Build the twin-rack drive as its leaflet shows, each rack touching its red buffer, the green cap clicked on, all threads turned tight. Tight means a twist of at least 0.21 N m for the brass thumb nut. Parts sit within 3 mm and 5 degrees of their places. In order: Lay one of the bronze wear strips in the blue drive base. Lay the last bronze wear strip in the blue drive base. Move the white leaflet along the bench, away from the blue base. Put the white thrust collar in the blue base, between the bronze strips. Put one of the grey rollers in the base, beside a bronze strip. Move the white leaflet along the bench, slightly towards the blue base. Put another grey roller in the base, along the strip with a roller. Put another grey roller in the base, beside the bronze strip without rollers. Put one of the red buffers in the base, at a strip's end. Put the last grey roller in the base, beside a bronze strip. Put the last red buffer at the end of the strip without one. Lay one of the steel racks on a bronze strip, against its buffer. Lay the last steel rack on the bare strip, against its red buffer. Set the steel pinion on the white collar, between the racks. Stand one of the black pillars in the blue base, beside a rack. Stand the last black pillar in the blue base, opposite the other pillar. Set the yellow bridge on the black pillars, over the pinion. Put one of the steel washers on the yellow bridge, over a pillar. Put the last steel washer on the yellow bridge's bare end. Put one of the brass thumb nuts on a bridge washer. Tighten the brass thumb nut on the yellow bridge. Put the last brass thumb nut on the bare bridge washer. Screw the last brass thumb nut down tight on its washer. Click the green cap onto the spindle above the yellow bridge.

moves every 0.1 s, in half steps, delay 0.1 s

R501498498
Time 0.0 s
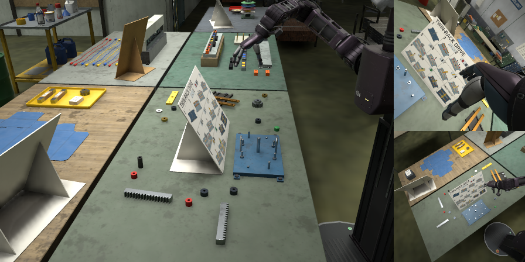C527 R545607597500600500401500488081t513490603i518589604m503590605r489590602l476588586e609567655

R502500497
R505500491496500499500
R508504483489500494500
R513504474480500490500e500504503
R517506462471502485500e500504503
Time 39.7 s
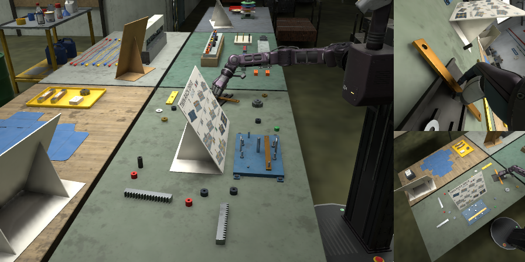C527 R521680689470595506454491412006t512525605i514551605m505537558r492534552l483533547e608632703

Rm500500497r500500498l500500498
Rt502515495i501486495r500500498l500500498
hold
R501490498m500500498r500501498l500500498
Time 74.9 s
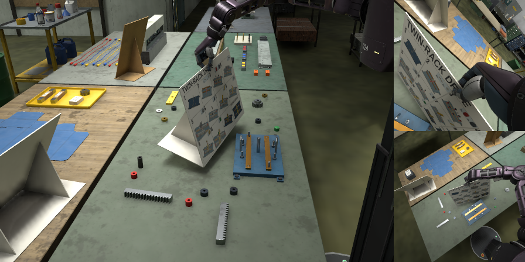C527 R504603571520598496403520514000t514533604i515544605m504540604r492535547l482536543e574541607

R473498438
R478498450t498528484i498485492m499490493
R489496471i497487493
R499496489t497529484i497489495m499488492
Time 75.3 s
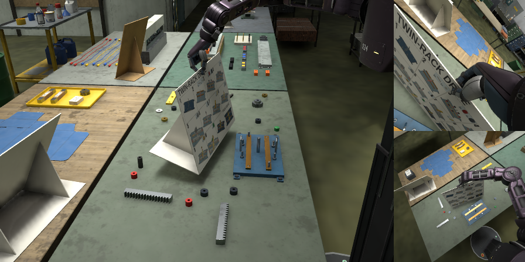C527 R498603560521598497403521514000t515532604i521543604m505540604r491536547l482536543e567541598

Ri496492496
R504498498i496494497m498485490
Ri497492496
Rt500528485i497490495
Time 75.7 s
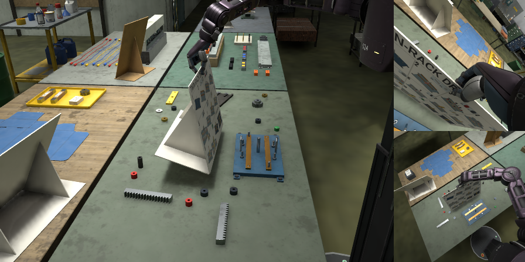C527 R498603559520598497403521514000t513533604i520544605m505542605r491536547l482536543e566541597

R508506496503496500500
R514516496507494498500i498487494m499486492
R521530496511492499500i499485493m499487492
R522536495511492499500i497487494m499488493
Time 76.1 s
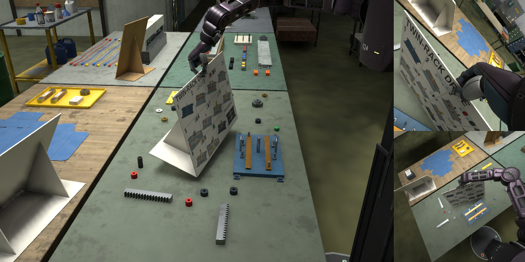C527 R500606559521598501403521512000t515532604i522543605m505540604r491536547l482536543e566542597

R518536496508492499500t497529484i496490495
R510526497506496499500t499528485i498489495m499485491
R498518499
R487514500t499528485i497490496m499485490e490502484
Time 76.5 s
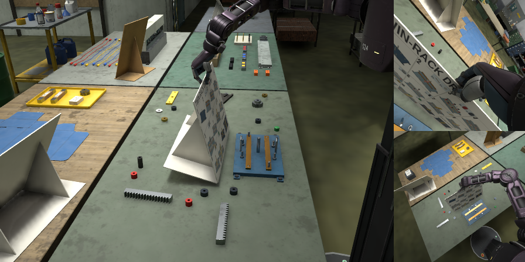C527 R502612559522597506403521509000t513533604i520543605m505542605r491536547l482536543e565545596

R476512501e486504479
R469508501
R466508504
R466508504
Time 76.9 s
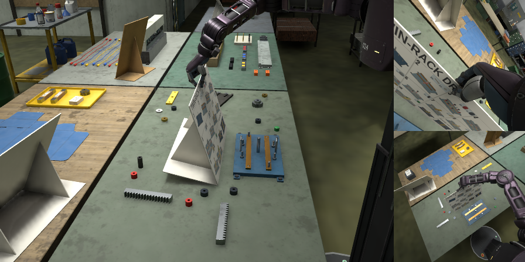C527 R496615560522597506403521509000t513533604i521543605m505542605r491536547l482536543e563546592

R469506504
R472506503
R476508501
R476508501
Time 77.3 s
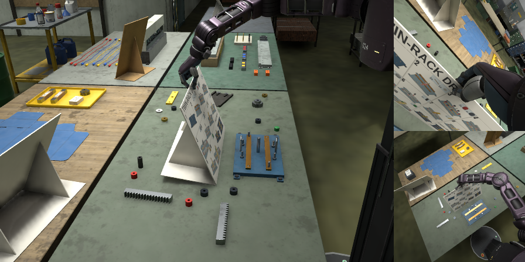C527 R490617561522597506403521509000t513533604i521543605m505542606r491536547l482536543e561548588

R476510501
R476510501
R477510500
R479508501
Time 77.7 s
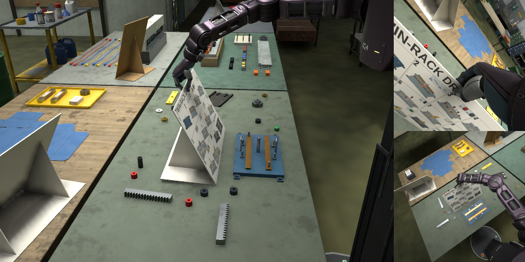C527 R484620562522597506403521509000t513533604i521543605m505543606r491536547l482536543e558553581

R479508501
R483508502t499521490i497492496m499487492
R490504500t499507498i499497499m500495498
Rt500499500i500501500m500501500
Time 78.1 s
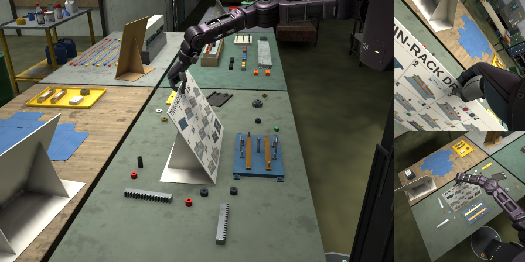C527 R480621562522597506403521509000t513533604i520543605m505543606r491536547l482536543e557556576

Rt500497500i501503500m499503500
Rt500496499i501506500m499505499
Rt500484500i500514500m499516499r500498502l501498502
Rt500482500i500515501m500516500r500498505l501497503
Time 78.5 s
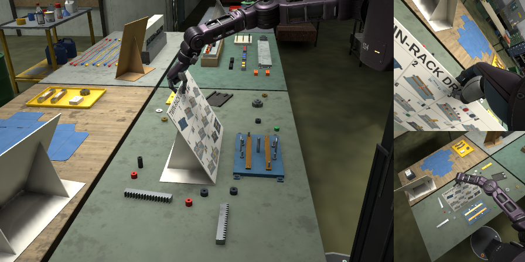C527 R480621562522597506403521509007t513528604i521548605m504547605r491536547l482535543e557556575

Rt500489500i499511500r500498505l500499503
Rt500499500m501504500r500500502l500499502
Rm501501500r500500502
Rl500500501
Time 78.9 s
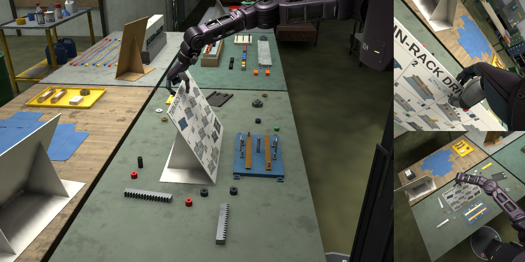C527 R480621562522597506403521509033t513516604i520561605m505561605r491534552l482533547e557556575

Rr500500502l500500501
Rr500500502l501500501
Rl501500501
Rr500500502l500500501
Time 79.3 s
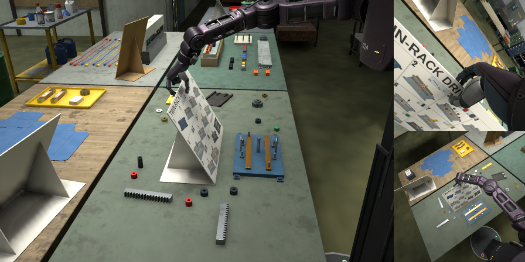C527 R480621562522597506403521509032t513517604i520562605m505561605r491534554l482533548e557556575

Rl500500501
R502492497l500500501
R500482497l500500501
R495468496
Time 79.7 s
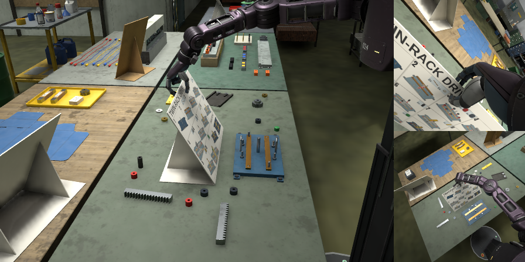C527 R480620562522597506403521509032t513517604i520562605m505561605r491534556l482533549e557556575

R494454495
R499446494l501500501
R511446493497502500500
R531454494493506499500e513458551
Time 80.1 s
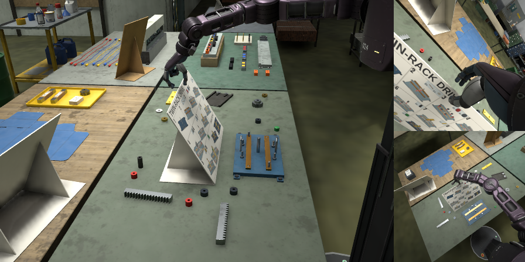C527 R479611562522597506403521510032t513517604i520562605m505561605r491534556l482533550e557551576

R553464494489508501500
R559476496489508501500
R549486496492506501500
R528492494
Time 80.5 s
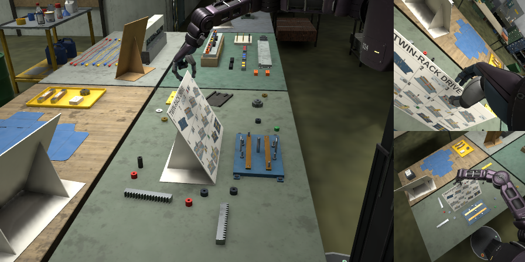C527 R489606561520598498403520513032t513517604i520562605m505561605r491534556l482533550e562544589

R512496494
hold
hold
hold
